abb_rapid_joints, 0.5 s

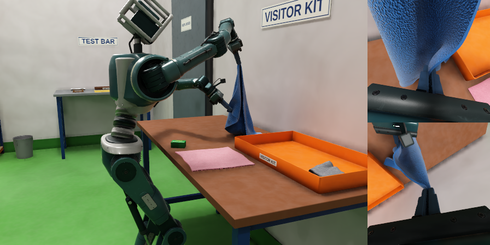R joints 114 -8 -80 46 -93 85 -110, 586 103 421, 46 22 -86, 16 93 32, 2. L joints 68 45 -74 115 -137 63 41, 540 102 170, 66 -31 -68, -50 -86 -11, 3. Torso joints 410. Base. Camera -229 -1385 434, 31 93 -20, 95 -32 -1
T_ROB_R: MoveAbsJ [113.8,-7.5,-80.2,46.2,-92.6,84.7,-110.2], vmax, fine, tool0;
T_ROB_R: g_MoveTo 2.4;
T_ROB_L: MoveAbsJ [68.4,44.8,-74.3,114.9,-137.4,62.8,40.7], vmax, fine, tool0;
T_ROB_L: g_MoveTo 2.9;
Set_torso [409.9];
Set_base [0.0,0.0,0.0];

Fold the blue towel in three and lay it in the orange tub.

T_ROB_R: MoveAbsJ [117.4,-2.1,-80.0,49.0,-93.4,87.6,-85.3], vmax, fine, tool0;
T_ROB_R: g_MoveTo 0.0;
T_ROB_L: MoveAbsJ [85.1,50.4,-72.4,110.3,-114.7,75.7,6.7], vmax, fine, tool0;
T_ROB_L: g_MoveTo 0.0;
